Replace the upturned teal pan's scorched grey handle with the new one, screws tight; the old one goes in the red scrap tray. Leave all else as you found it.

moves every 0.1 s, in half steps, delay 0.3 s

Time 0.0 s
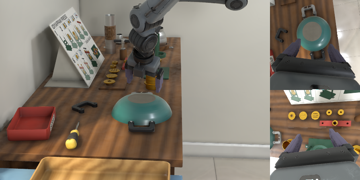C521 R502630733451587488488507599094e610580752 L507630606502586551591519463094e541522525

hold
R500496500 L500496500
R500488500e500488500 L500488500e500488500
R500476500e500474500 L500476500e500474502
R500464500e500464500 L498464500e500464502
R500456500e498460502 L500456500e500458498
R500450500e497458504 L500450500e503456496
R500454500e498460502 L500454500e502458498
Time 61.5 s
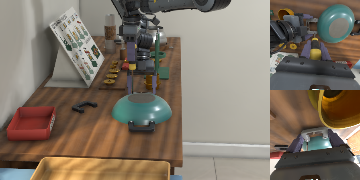C521 R505660661499587450600500499085e464543724 L496622655500600500493500400030e557553591

L501504501501396501500
L500504500501396501500
L500504500501394501500
L500504500501394501500
L500504500501394501500
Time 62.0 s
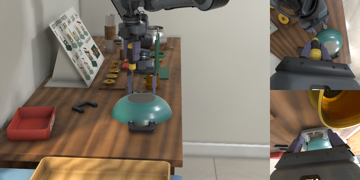C521 R505660661499587450600500499085e464543724 L496622655500600500580499440030e557552597

L500504500501394501500
L500504500500396503500
L501504499500404503500e523488542
L501504499500438503500
L500504497500478500500
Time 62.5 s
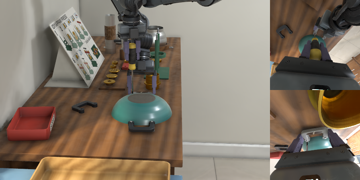C521 R505660661499587450600500499085e464543724 L496622655501600500594499534030e559550611

hold
hold
L502492496e496506482
L503484497e487510466
L517486500500514500500e490512452
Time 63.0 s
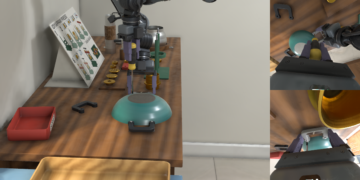C521 R505660661499587450600500499085e464543724 L496622655500600500569500572030e561548617

L537494501500532500500e499514438
L558500497500538500500e515514431
L571502499500538500500e524508441
L564502500501538499500e525502457
L544502500501542499500
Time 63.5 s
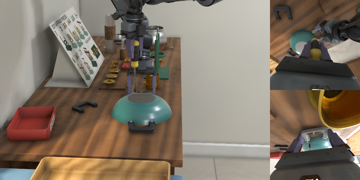C521 R505660661499587450600500499085e464543724 L500619655499600500577500563030e560551607

L521502499500564500500
L506502500500588500500
L499500499500600500500
L500500500500602500500
L500500500500600500500
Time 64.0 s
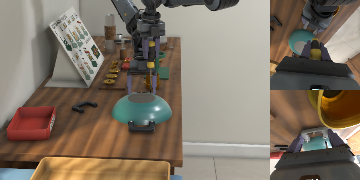C521 R505660661499587450600500499085e464543724 L514620655500600500597500523030e564552594

L500500500501600499500
L499500499501600499500
L500500500501600499500
L500500500500602500500
L500500500500602500500
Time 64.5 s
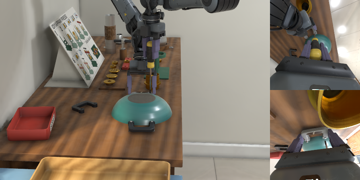C521 R505660661499587450600500499085e464543724 L513620655500600500574500432030e562552585

L500500500500600500500
L500500500500600500500
L500500500500600500500
L499500499501600499500
L499500499501602499500
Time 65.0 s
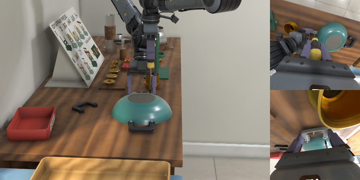C521 R505660661499587450600500499085e464543724 L513620655500600500485500401030e562552580

L500500500500600500500
L500502500500600500500
L499502499500602500500
L500500500500602500500
L500500500500600500500
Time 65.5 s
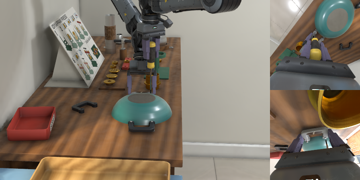C521 R505660661499587450600500499085e464543724 L514620655500600500410500457030e561552579

L500500500500600500500
L500500500500600500500
L499500499499602499500
L500500500499600499500
L500500500500600500500
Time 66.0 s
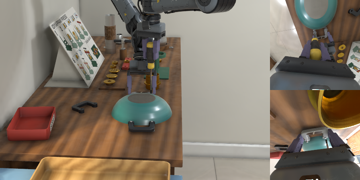C521 R505660661499587450600500499085e464543724 L513621655500600500414500551030e557552580

L500500500500594500500
L500500500500558500500
hold
hold
hold
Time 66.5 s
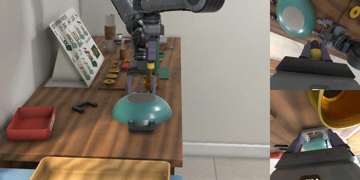C521 R505660661499587450600500499085e464543724 L513621654499600500492500600030e549552582

L499510501500516497500
L499518501500522497500
L497512500500476500500
L503506497500420500500
L504504496500394500500
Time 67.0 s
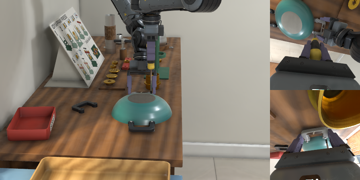C521 R505660661499587450600500499085e464543724 L513622655500600500506500600030e547552582

L502504496501390499500
L503504497501390499500
L504504499500388500500
L503504500500388500500
L503504500501390499500
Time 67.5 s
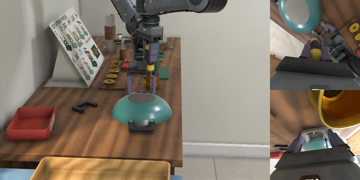C521 R505660660499587450600500499085e464543724 L513623654500600500444500583030e553552580

L503504500501390499500
L503504500501390499500
L503504500500388500500
L501504501500388500500
L500504500503388500500
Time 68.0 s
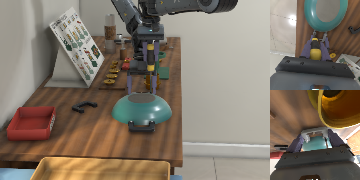C521 R505660660499587450600500499085e464543724 L513623654500600500400500493030e559552579

L500504500503390500500
L500504500500390500500
L500504500500388500500
L500504500503388500500
L500504500503390500500
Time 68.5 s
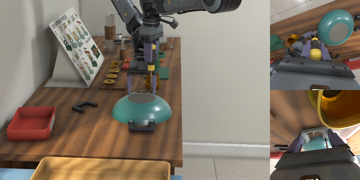C521 R505660660499587450600500499085e464543724 L514623654500600500456500410030e562552580

L501504501501390501500
L500504500503390500500
L500504500503388500500
L500504500503388500500
L500504500503390500500
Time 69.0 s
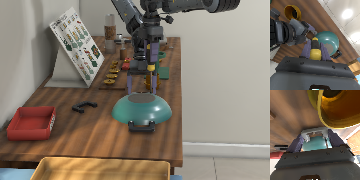C521 R505660661499587450600500499085e464543724 L514623655500600499555499417030e562552585

L501504501501390501500
L501504501501388501500
L501502501501400501500e545484562
L501496499500452503500
L500490500499512501500e478508474
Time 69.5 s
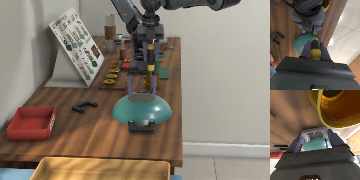C521 R505660660499587450600500499085e464543724 L513623654501600499600499506030e567552598

R499500499 L497490500500562500500e452516429
L499496499500594500500e460512423
L503500497500606497500
L504498502501608499500
L500498500501608499500
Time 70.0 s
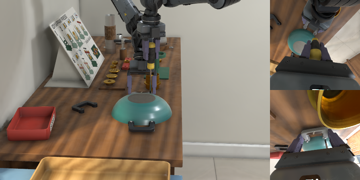C521 R505660661499587450600500499085e464543724 L513621655499600500597501526030e566552598

L499500499500608500500
L499500501501608499500
L500500500501608499500
L500498500500606500500
L499500499500606500500
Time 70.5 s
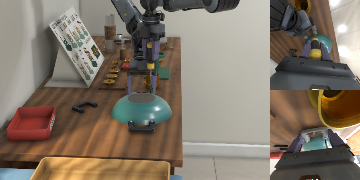C521 R505660660499587450600500499085e464543724 L513621655500600499571500430030e562552585

L500500500501608499500
L500500500501608499500
L500500500500608500500
L500500500500606500500
L500498500500606500500
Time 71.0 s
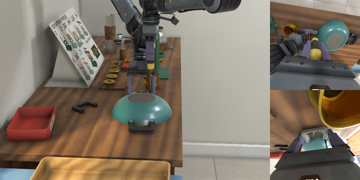C521 R505660660499587450600500499085e464543724 L513621655500600500476500403030e562552580

L500498500500608500500
L500500500500608500500
L500500500500608500500
L500500500500608500500
L500500500499608499500
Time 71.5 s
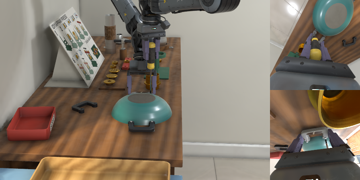C521 R505660660499587450600500499085e464543724 L513621655500600500404500472030e560552579

L499500501499608499500
L499500501501600499500
L499500499501562499500
hold
hold
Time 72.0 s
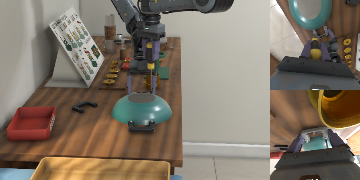C521 R505660660499587450600500499085e464543724 L513621655500600500428500569030e556552581

hold
L503502500499502501500
L503508500499516501500
L500512500500520500500
L497508500500476500500
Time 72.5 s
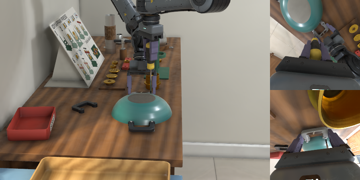C521 R505660660499587450600500499085e464543724 L513621654500600500449500586030e554552581

L500504500500422500500
L504504499500398500500
L503504497500392500500
L501504499501392499500
L501504499501392499500
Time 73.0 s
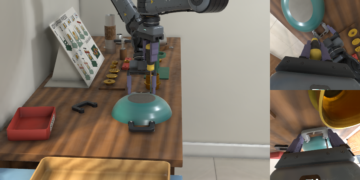C521 R505660660499587450600500499085e464543724 L513623655499600499434500575030e553552580

L503504500501392499500
L503504500500392500500
L501504499501392499500
L501504499501392499500
L503504500500392500500
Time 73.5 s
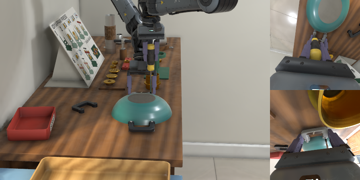C521 R505660660499587450600500499085e464543724 L513623654500600499401500484030e560552579

L501504499501392499500
L501504499501392499500
L503504500500392500500
L500504500501392499500
L500504500503392500500
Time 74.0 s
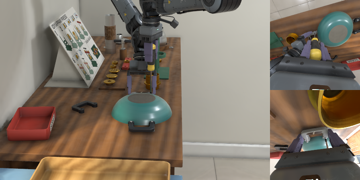C521 R505660660499587450600500499085e464543724 L514623654500600500462500408030e563552580

L500504500501392501500
L500504500501392501500
L503504500503392500500
L501504501503392500500
L501504501501392501500
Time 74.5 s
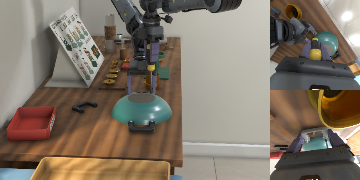C521 R505660660499587450600500499085e464543724 L514623654500600500558500419030e564552585

L501504501501392501500
L500504500501392501500
L500502500501402501500
L500496500500452500500
L500490500500512500500e479508475
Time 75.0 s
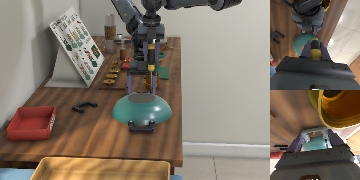C521 R505660660499587450600500499085e464543724 L514623654500600500600500507030e568552597

L499490501500562500500e452516424
L500496497500594500500e458512418
L502498496500608500500
L503498500501608499500
L501500501501608499500
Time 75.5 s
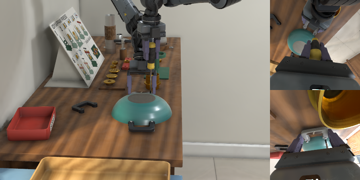C521 R505660661499587450600500499085e464543724 L514621655499600500596501526030e567552598

L500500500501608499500
L500500500500608500500
L499498501500608500500
L500500500500608500500
L499500499501606499500
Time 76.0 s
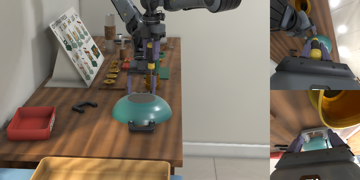C521 R505660660499587450600500499085e464543724 L514621655500600500571500430030e564552585

L500500500501608499500
L501500501500608500500
L500500500500608500500
L499498499500608500500
L500498500500608500500
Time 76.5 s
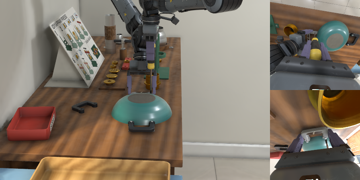C521 R505660660499587450600500499085e464543724 L514621655501600500475500403030e563552581

L500500500500606500500
L499500501500606500500
L499500501500608500500
L500500500499608499500
L500500500499608499500
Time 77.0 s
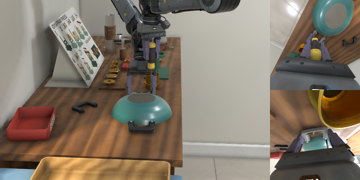C521 R505660660499587450600500499085e464543724 L514621655500600500404500472030e561552579

L500500500500608500500
L499500499500600500500
L500500500500560500500
L499498501501520499500
hold
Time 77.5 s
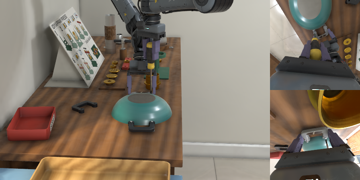C521 R505660660499587450600500499085e464543724 L514621655499600500428500569030e555552580

L500500500
L501502501499502501500
L501508501497516500500
L500514500499520499500
L500510500501474499500
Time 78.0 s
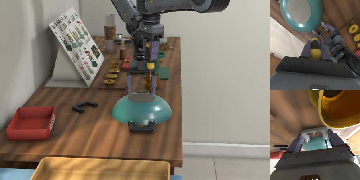C521 R505660660499587450600500499085e464543724 L513621654500600500449500586030e554552581

L501506499500422500500
L504506499500398500500
L503506497500392500500
L501506499501392499500
L501506499501392499500
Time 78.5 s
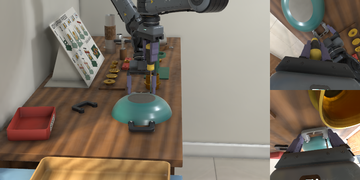C521 R505660660499587450600500499085e464543724 L513623655500600499434500575030e553552581

L501506499501392499500
L501506499501392499500
L503506500501392499500
L504506499500392500500
L503506497500392500500
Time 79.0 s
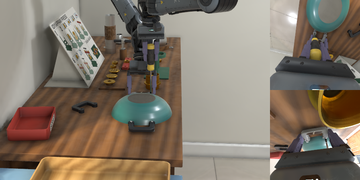C521 R505660660499587450600500499085e464543724 L513623654500600499401500484030e560552579

L501506499501390499500
L501506499501390499500
L503506500501392499500
L501506499503392500500
L503506500503394500500
